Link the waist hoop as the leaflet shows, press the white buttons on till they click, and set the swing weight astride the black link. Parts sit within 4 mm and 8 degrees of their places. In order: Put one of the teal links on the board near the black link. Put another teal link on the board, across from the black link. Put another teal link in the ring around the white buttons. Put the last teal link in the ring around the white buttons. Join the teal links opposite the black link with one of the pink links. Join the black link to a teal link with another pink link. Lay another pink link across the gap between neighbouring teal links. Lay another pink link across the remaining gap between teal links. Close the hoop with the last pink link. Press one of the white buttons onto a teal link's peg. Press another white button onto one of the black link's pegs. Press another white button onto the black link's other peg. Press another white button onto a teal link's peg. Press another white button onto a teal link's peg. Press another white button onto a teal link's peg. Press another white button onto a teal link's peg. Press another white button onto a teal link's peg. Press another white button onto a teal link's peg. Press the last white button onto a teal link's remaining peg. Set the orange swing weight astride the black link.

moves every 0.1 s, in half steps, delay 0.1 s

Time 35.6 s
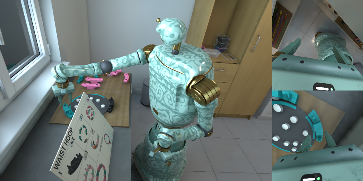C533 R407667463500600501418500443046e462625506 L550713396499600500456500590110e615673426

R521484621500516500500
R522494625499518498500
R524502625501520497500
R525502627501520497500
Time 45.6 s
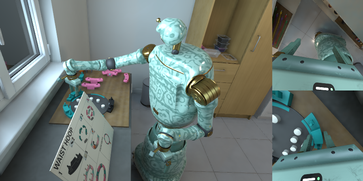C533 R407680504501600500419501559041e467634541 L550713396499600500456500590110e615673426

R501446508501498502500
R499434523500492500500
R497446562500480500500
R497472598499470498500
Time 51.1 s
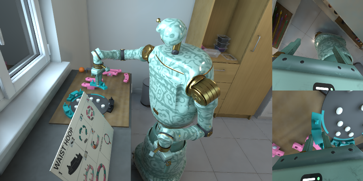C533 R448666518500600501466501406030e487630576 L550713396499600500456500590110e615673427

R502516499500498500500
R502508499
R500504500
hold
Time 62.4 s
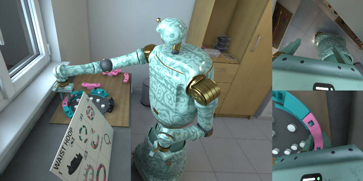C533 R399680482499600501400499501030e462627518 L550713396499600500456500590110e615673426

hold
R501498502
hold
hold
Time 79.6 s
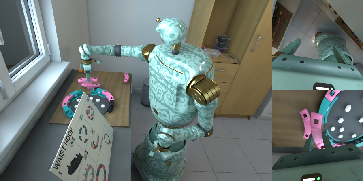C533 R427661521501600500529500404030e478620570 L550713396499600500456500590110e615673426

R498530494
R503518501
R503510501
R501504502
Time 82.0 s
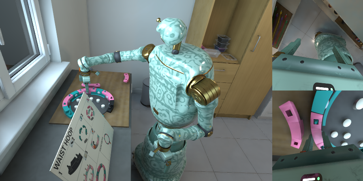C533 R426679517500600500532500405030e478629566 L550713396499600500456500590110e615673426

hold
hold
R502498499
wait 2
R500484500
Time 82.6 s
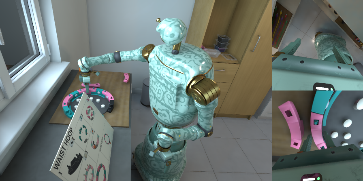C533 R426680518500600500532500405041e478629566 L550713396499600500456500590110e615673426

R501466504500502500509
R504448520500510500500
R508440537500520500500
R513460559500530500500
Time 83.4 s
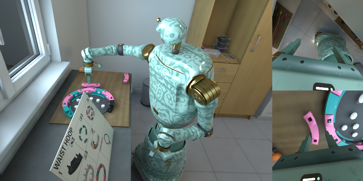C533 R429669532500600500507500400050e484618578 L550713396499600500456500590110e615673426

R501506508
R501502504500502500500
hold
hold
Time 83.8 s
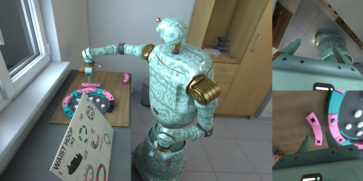C533 R430670534500600500503500400050e486617580 L550713396499600500456500590110e615673426

R500500500
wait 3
R500506500
R499516498
R499528498
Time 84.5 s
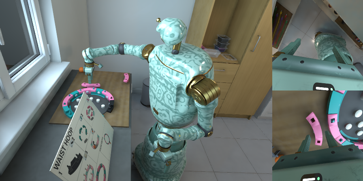C533 R429670534500600500503500400050e486617579 L550713396499600500456500590110e615673426

R500536500
R502532499
R502524499
R500512500
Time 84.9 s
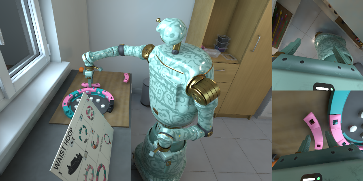C533 R429677534500600500503500400050e486620579 L550713396499600500456500590110e615673426

R500506500
hold
hold
R502500499500500500460
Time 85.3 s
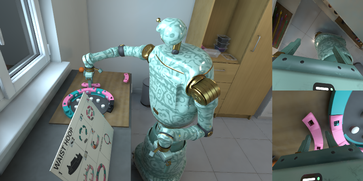C533 R429679534500600500503500400050e486620579 L550713396499600500456500590110e615673426

R500500500499500498460
R500500500500500500460
hold
hold
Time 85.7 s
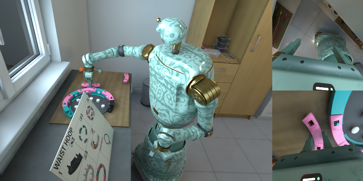C533 R429679534500600500503500400030e486621578 L550713396499600500456500590110e615673426

hold
R500488500
R500472500
R503448501
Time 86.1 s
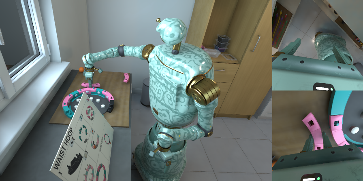C533 R429679534500600500503500400030e486620578 L550713396499600500456500590110e615673426

R501428496
R499420471499502498500
R498424442499506498500
R495452409500510500500
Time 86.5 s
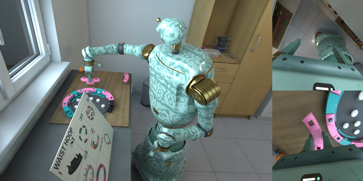C533 R429665532500600500502500400030e484616578 L551713396499600500456500590110e615673426

R495482388500512500500
R497496381500512500500
R496498379500512500500
R497498381500514500500
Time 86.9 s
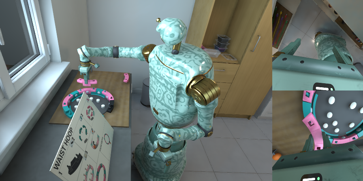C533 R428659509500600500493500400030e473620564 L550713396499600500456500590110e615673426

R497498381498514501500
R497498381499512503500
R497498381499512503500e472506396
R497498381498512501500e479504393
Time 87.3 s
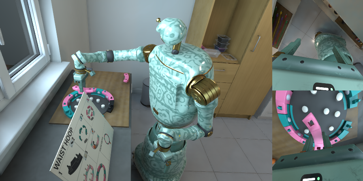C533 R427659483500600500483500401030e463621543 L550713396499600500456500590110e615673426

R497500381498512501500e487500391
R497504383498512501500
R497510389498512501500
R498528418499510503500
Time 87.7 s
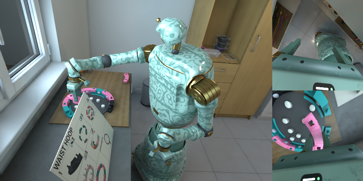C533 R426659458501600500474500403030e460621518 L550713396499600500456500590110e615673426

R500544454499506503500
R500540481498504501500
R499528496
R501516502
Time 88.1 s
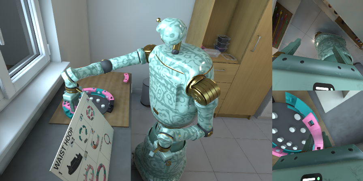C533 R425666445500600500469500405030e462623506 L550713396499600500456500590110e615673426

R501510502
R501504502
hold
hold
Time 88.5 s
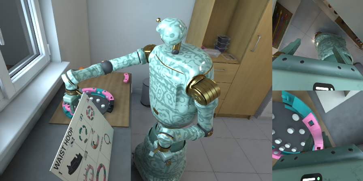C533 R425669445500600500469500405030e463625506 L550713396499600500456500590110e615673426

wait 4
R500504500
R501512502
R501520502
R501526502503502501500
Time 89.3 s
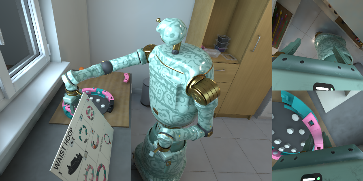C533 R425671445500600500469500405030e463625506 L550713396499600500456500590110e615673426

R503530501
R500528500
R501524502
R501520502
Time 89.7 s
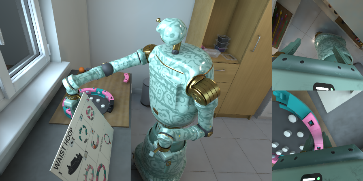C533 R425677446500600501468501405030e464628505 L550713396499600500456500590110e615673426

R500512500
R500506500
hold
hold
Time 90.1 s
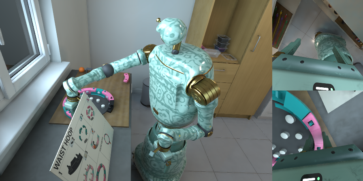C533 R425680446500600501468501405030e465630505 L550713396499600500456500590110e615673426

R501502502500500500511
hold
hold
R502498499
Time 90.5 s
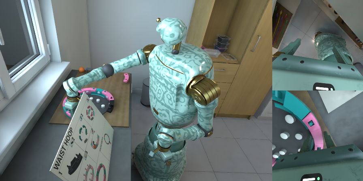C533 R425680446500600501468500405041e465630506 L550713396499600500456500590110e615673426

hold
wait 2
R500492500 L500494500
R500476500e505480496 L500480500e496486508
R500460500e513462494 L500462500e496470508
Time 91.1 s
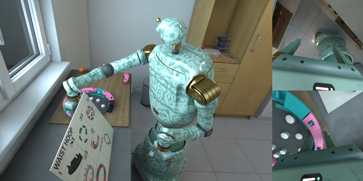C533 R425679446500600501468501405041e465630506 L550712396499600500456500590110e615673426

R503450501e516452491 L501452502e494462508
R504452501e516454491 L503452501e495462510
R500460500e517458488 L500460500e497462505
R500474500e520466485 L500472500e503464497
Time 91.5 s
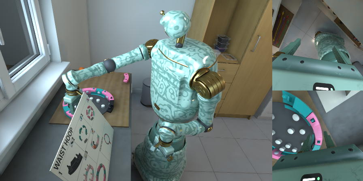C533 R425669446500600501468500405041e468620504 L550702396499600500456500590110e613666428

R502492499e513488489
R500502500
hold
hold
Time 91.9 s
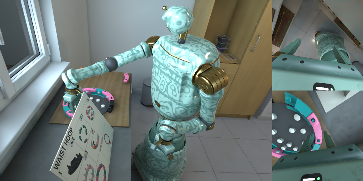C533 R425668446500600501468501405041e471617501 L550700396499600500456500590110e614661428

hold
R509496514500502500509
R518498528500504500500
R530502551500510500500
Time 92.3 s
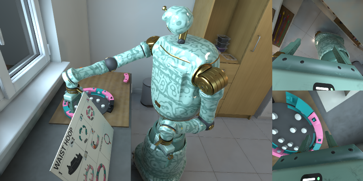C533 R426667448499600501467501406050e470617503 L550700396499600500456500590110e613662428

R541502573500516500500
R552502592499522498500
R558502605499530498500
R561502608501532497500
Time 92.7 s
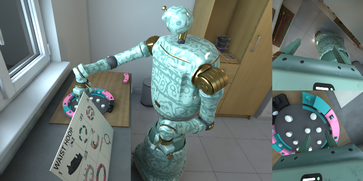C533 R436667464499600500455499411050e470623523 L550700396499600500456500590110e613662428

R564502612501532497500
R564504610501532496500
R564504612501534496500
R562502612501534497500
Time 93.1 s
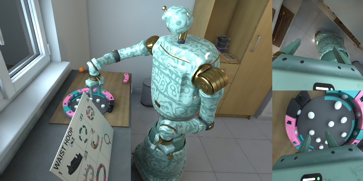C533 R449668488499600500434499424050e475622551 L550700396499600500456500590110e613662428

R564502612501532497500
R564504612501532497500
R564504610499532498500
R564502612499534498500
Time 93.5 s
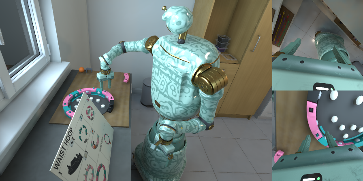C533 R463669511499600500418499443050e487612575 L550700396499600500456500590110e613662428

R564502610501534497500
R561502608501532497500
R562502610499532498500
R564500610499532498500
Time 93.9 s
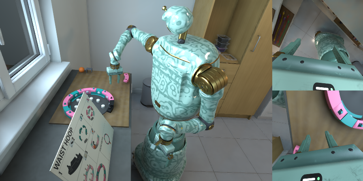C533 R476669535499600501406499465050e502585592 L550700396499600500456500590110e613662428

R563500608499532498500e567386499
R563502608499532498500e568410495
R562502604499530498500e561430493
R555500591500524500500
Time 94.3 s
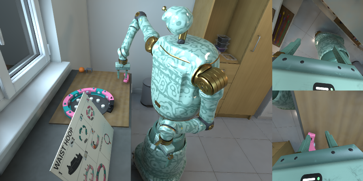C533 R490670559500600500401500488050e517559592 L550700396499600500456500590110e613662428

R545500572500516500500
R529502549501510497500
R516500529501506497500
R509500516
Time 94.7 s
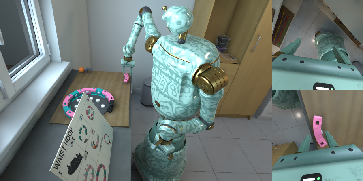C533 R498670572500600500400500499050e524550591 L550700396499600500456500590110e614661428

R507500508
R503500503
hold
hold
hold
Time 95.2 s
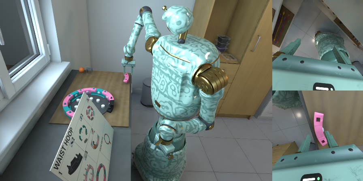C533 R499670574500600500400500500050e525549590 L550700396499600500456500590110e614661428

hold
R496506501
R492514503
R494526502
R497534503
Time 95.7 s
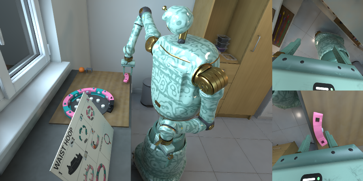C533 R499671574500600500400500500050e524551591 L550700396499600500456500590110e614661428

R498532501
R500522500e499526511
R500512500
R500508500
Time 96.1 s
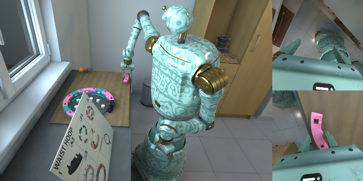C533 R498678575500600500400500500050e522558593 L550700396499600500456500590110e614661428

hold
hold
hold
R502500499500500500460
R502500499500500500460
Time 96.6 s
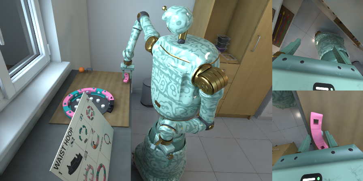C533 R498679575500600500400500500050e521559594 L550700396499600500456500590110e613662428

R500500500500500500460
R500498500500500500490
R500498500500500500490
R500498500500500500490
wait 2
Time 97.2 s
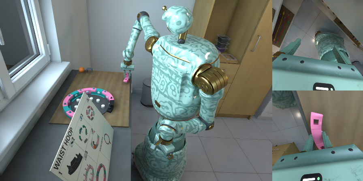C533 R498679575500600500400500500030e521559594 L550700396499600500456500590110e613662428

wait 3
Re520510508
Re534516514
Re534518514
Re529518511
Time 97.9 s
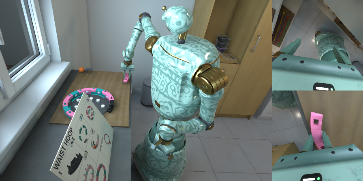C533 R498679575500600500400500500030e525561595 L550700396499600500456500590110e613662428

R500492500
R500478500e521490499
R500456500
R500430500
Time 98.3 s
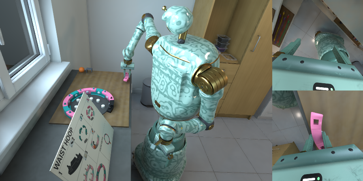C533 R498676575500600500400500500030e530562597 L550700396499600500456500590110e613662428

R488420483500504500500
R468422454500508500500
R448444426500512500500
R436476409500516500500e437528506 L500500500
